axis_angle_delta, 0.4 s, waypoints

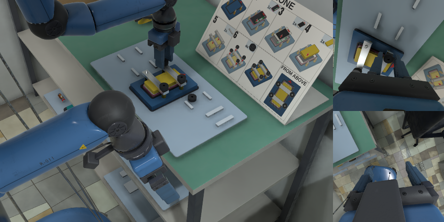R 369 -149 1025, 36 9 -93, 28 -96 2, 94. L 425 371 898, 0 0 -100, 69 73 1, 33. Base. Camera 324 -647 1723, 8 69 -72, 100 -10 1

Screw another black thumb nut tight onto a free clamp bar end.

left position: 0.0 0.0 0.1; rotation: -0.01 0.00 1.00 54.8
base: 0.0 0.0 0.0
